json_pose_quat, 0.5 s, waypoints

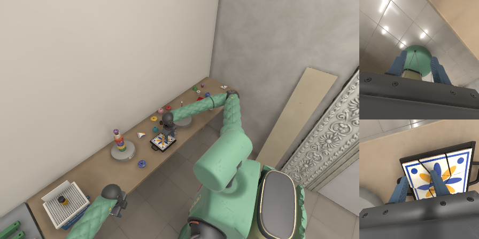R 525 -413 44, 0 0 -100, 31 95 0, 49. L 518 172 96, 0 0 -100, 18 -98 0, 52. Base. Camera 88 359 1139, 29 -64 -71, -91 -41 -1
{"right": {"position": [0.525, -0.413, 0.044], "rotation": [0.000, -0.155, -0.988, -0.002], "gripper": 0.049}, "left": {"position": [0.518, 0.172, 0.096], "rotation": [0.001, 0.996, 0.088, 0.000], "gripper": 0.052}, "base": [0.000, 0.000, 0.000]}

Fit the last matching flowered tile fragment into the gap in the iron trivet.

{"right": {"position": [0.526, -0.412, 0.040], "gripper": 0.064}, "left": {"position": [0.518, 0.173, 0.096]}}
